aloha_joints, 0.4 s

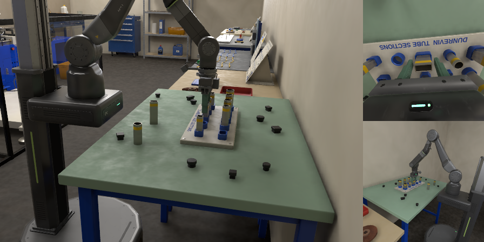R joints -7 46 92 0 41 9, 547 -3 69, 1 0 -100, 2 100 0, 56. Torso joints 497. Base. Camera 664 -1194 431, -16 93 -33, 98 18 3
[-0.129, 0.799, 1.607, -0.006, 0.721, 0.151, 0.51, 0.497, 0.000, 0.000, 0.000]

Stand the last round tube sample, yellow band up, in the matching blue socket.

[-0.121, 0.702, 1.598, -0.005, 0.827, 0.142, 0.51, 0.497, 0.000, 0.000, 0.000]
